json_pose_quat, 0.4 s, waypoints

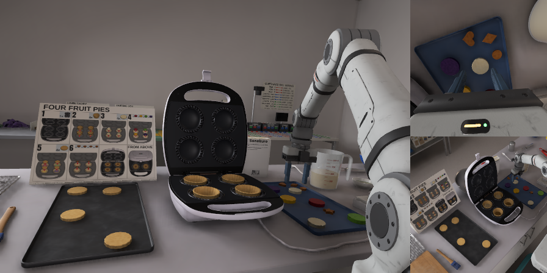R 633 -310 53, 1 2 -100, -28 -96 -2, 56. Base. Camera -102 352 327, 92 -37 -15, -36 -93 7
{"arm": {"position": [0.633, -0.310, 0.053], "rotation": [0.008, -0.990, 0.142, -0.002], "gripper": 0.056}, "base": [0.000, 0.000, 0.000]}

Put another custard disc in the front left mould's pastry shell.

{"arm": {"position": [0.633, -0.315, 0.047], "rotation": [0.006, -0.990, 0.142, -0.004]}}
